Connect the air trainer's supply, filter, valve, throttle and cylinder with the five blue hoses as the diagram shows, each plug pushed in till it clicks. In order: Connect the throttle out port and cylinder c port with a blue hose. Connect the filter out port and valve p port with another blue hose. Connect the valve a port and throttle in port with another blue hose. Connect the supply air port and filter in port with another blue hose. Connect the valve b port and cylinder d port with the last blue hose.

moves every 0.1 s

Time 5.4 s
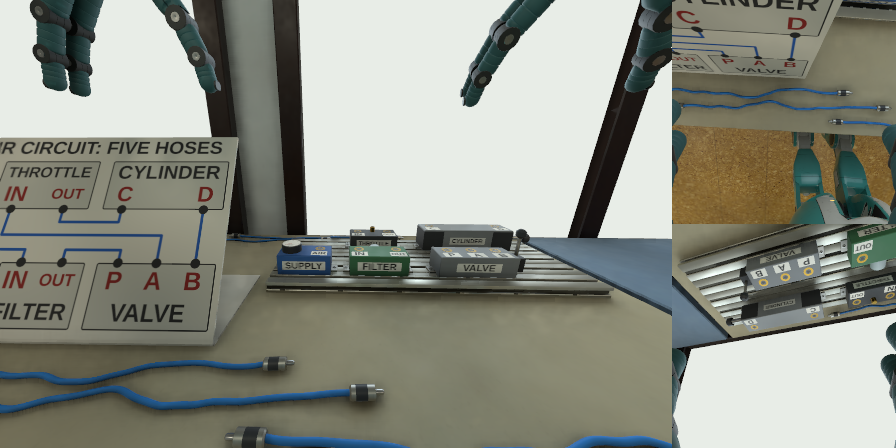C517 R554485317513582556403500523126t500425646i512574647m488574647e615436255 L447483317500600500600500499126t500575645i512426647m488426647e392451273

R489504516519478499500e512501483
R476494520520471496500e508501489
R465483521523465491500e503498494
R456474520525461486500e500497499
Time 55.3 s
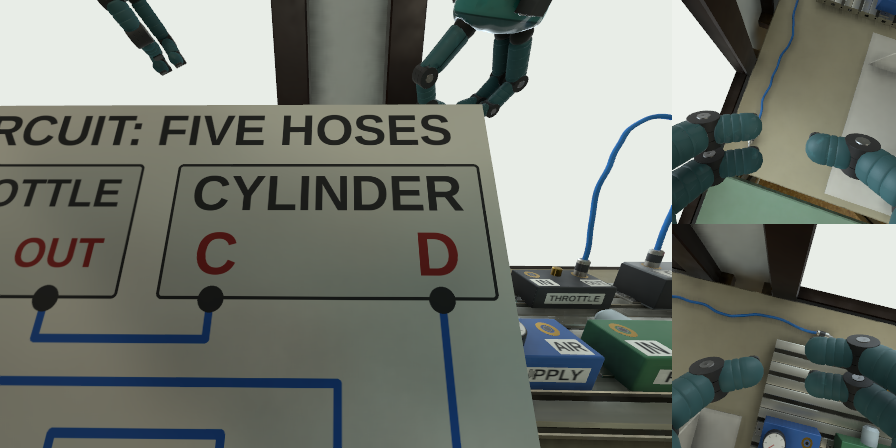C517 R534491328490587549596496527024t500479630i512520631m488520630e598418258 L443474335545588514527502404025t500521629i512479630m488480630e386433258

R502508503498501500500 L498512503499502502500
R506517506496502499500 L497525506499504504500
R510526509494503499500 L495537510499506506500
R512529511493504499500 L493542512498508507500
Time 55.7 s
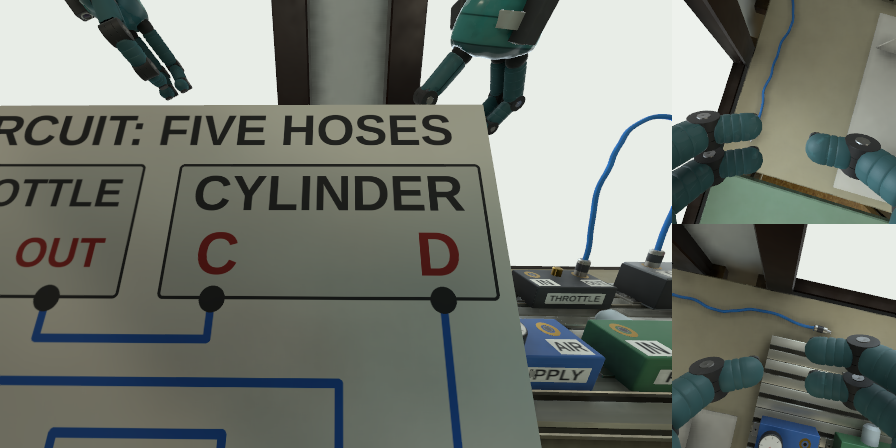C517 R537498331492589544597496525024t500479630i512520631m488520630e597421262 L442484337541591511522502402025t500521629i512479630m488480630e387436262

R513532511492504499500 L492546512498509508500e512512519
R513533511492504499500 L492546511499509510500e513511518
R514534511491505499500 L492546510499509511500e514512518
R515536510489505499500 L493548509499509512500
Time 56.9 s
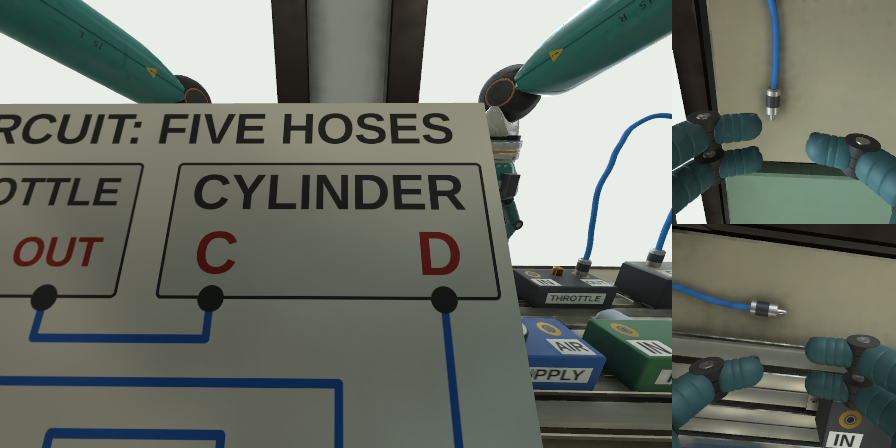C517 R557542342499600505599500516024t500479630i512520631m488520630e591449281 L436542348492600500499500400025t500521629i512479630m488480630e410455285

R503510501498500500500 L501512501500500503500
R501504500
hold
hold
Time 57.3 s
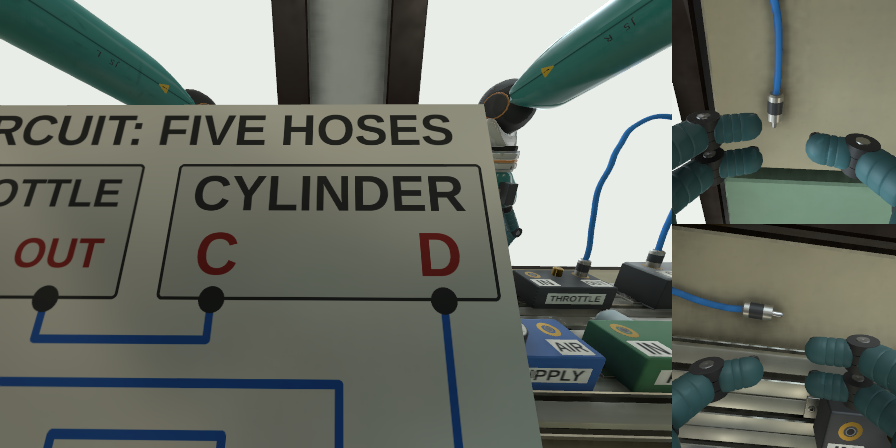C517 R558545342499600503599500516024t500479630i512520631m488520630e590451282 L436545348489599500499500400025t500521629i512479630m488480630e412456286

R499507501
R497514502
R495521503
R494524503500500499500
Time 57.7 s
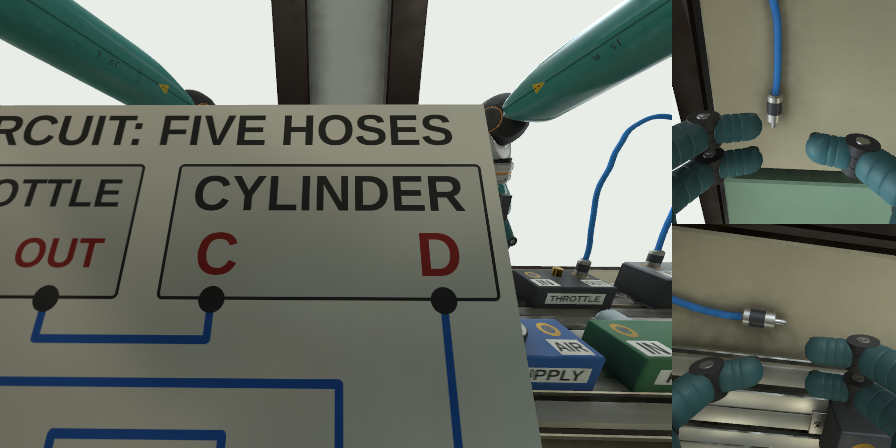C517 R557550343499600503599500516024t500479630i512520631m488520630e589455284 L436545348489599500499500400025t500521629i512479630m488480630e412457286

R495524502
R497521501
R499516501
R500512501
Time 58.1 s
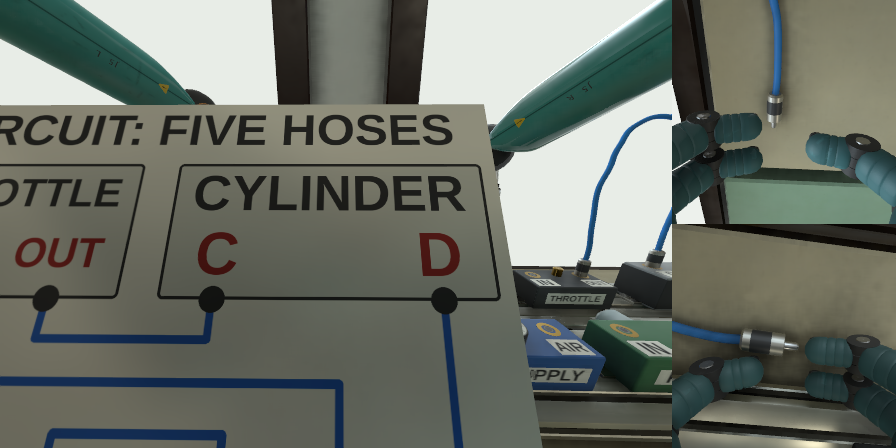C517 R555559344500600503599499516024t500479630i512520631m488520630e586461286 L436545348489599500499500400025t500521629i512479630m488480630e412456286

R500506500
hold
hold
R500500500
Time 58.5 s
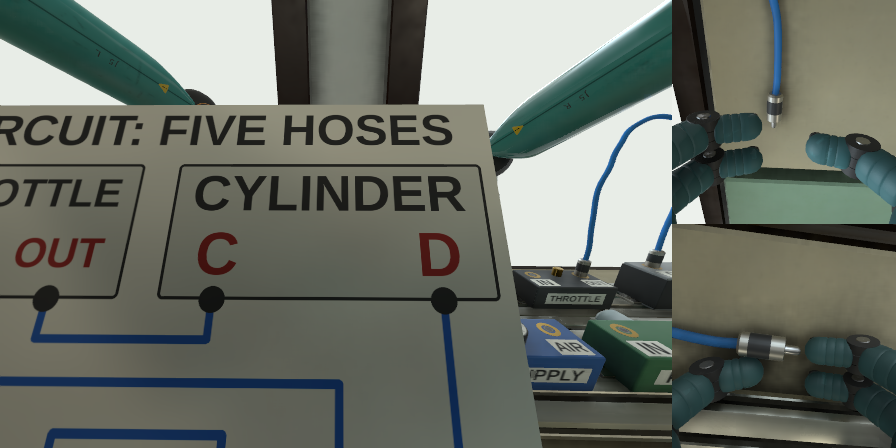C517 R555561344500600503599499516024t500479630i512520631m488520630e586462287 L436545348489599500499500400025t500521629i512479630m488480630e412456286

R500500501500499500500
R500500503500493500500
R499500505500487500500
R499500506500484500500
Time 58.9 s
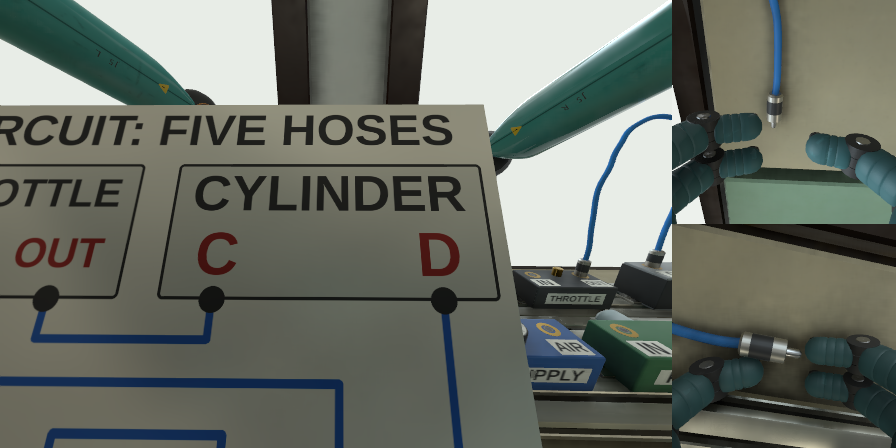C517 R555561345500600503597500526024t500479630i512520631m488520630e585463287 L436545348489599500499500400025t500521629i512479630m488480630e412456286

R499500507500484500500
R499500507500484500500
R499500506500484500500
R499500506500484500500
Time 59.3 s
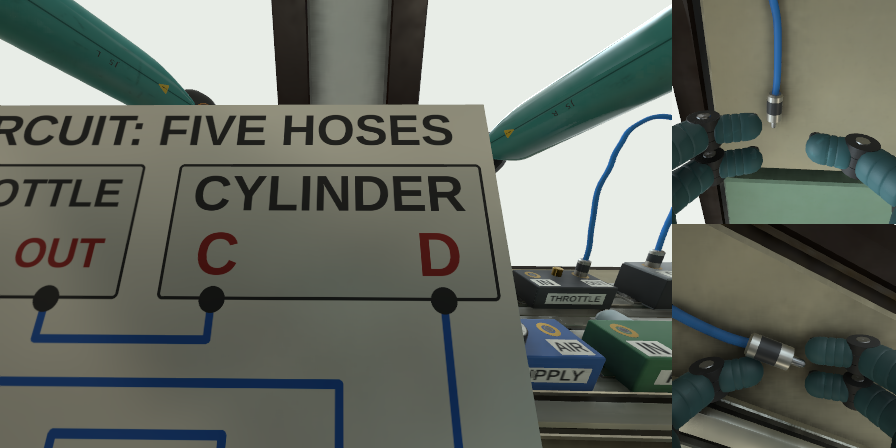C517 R555561348499600503588500547024t500479630i512520631m488520630e585466287 L436545348489599500499500400025t500521629i512479630m488480630e412456286

R499500506500483499500
R499501505500483499500
R498500505500484500500
R498500505500484500500
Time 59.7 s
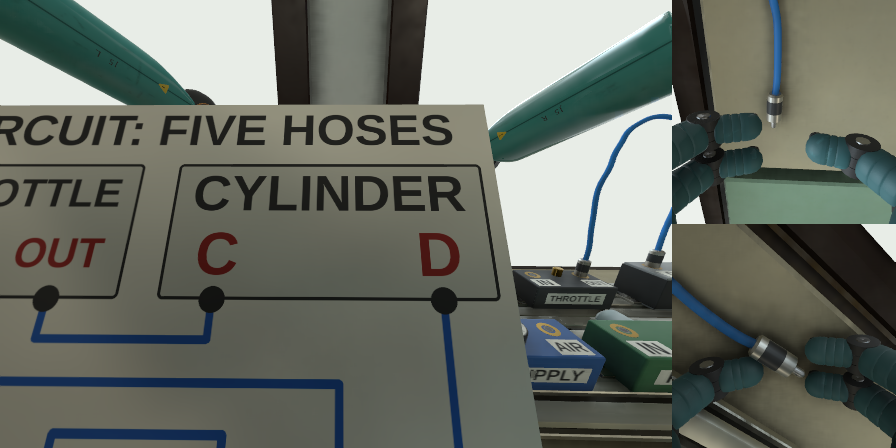C517 R554561350498600503572500570024t500479630i512520631m488520630e583469288 L436545348489599500499500400025t500521629i512479630m488480630e412456286

R498500505500484500500
R498500504500484500500
R498500504500484499500
R498500503499484498500
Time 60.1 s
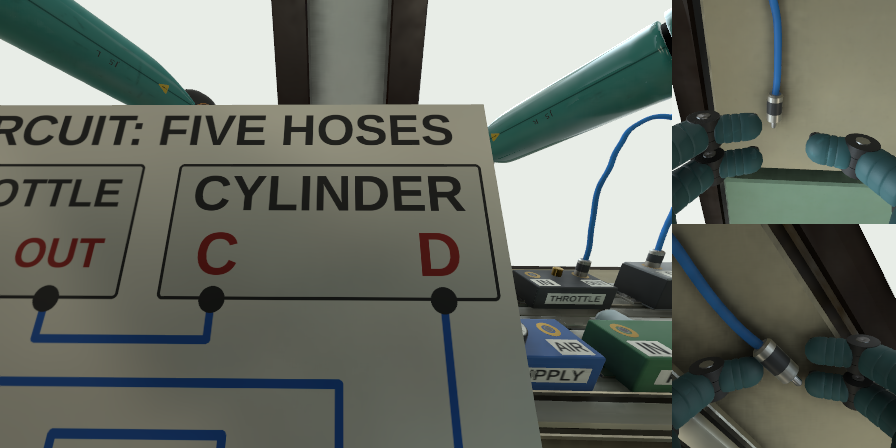C517 R553561352498600502552500585024t500479630i512520631m488520630e581472289 L436545348489599500499500400025t500521629i512479630m488480630e412456286

R497500503498484497500
R497500503498484496500
R497500502499483496500
R497500502499483495500
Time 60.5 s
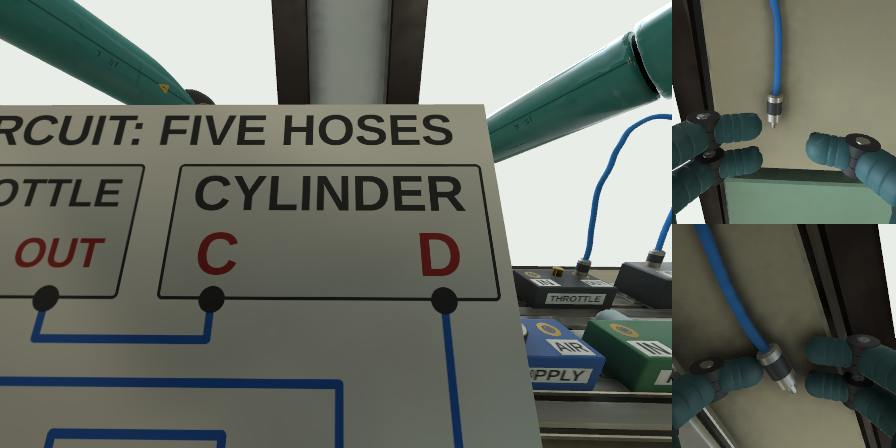C517 R552561353502600500528500596024t500479630i512520631m488520630e577474290 L436545348489599500499500400025t500521629i512479630m488480630e412456286

R498499502499484495500
R497500501499484495500e489497503
R497499501500485495500
R498499500500491497500
